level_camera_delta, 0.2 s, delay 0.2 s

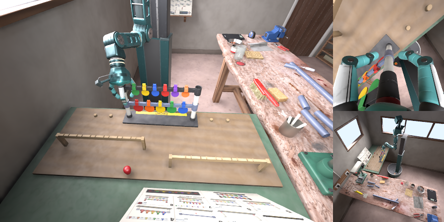R -195 459 549, 0 100 -2, -20 2 98, 54, tips 0 -35 152, 31 18 152, -30 18 153. Base. Camera 612, 0 71 71, 100 -1 0

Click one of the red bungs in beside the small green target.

R501503503502500500500t500500500i499500500m500500500 B500500500
